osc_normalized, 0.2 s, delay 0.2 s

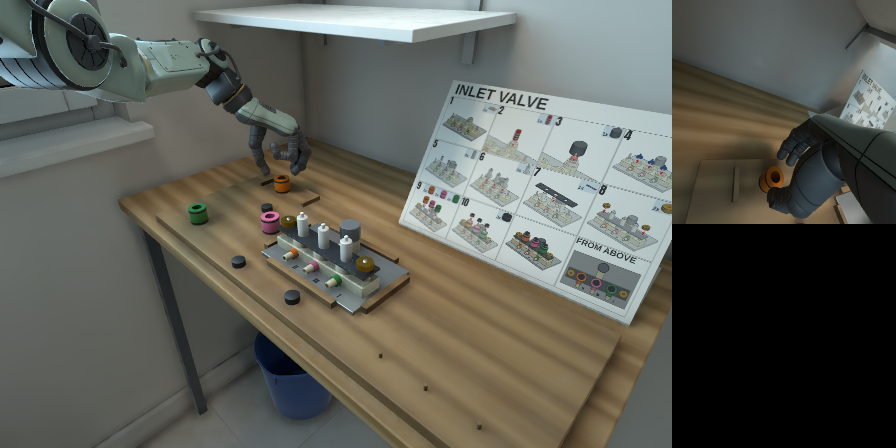R 697 -313 79, 0 0 -100, 6 -100 0, 44, tips 20 25 148, 31 87 150, 8 88 150, -14 49 79. Base. Camera -176 -351 448, 85 -8 -52, -11 -99 -2

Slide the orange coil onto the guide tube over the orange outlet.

[0.002, 0.000, -0.030, 0.000, 0.000, 0.000, 0.23, 0.000, 0.000, 0.000, 0.000, 0.000, 0.000, 0.000, 0.000, 0.000, 0.000, 0.000, 0.000, 0.000, 0.000, 0.000]
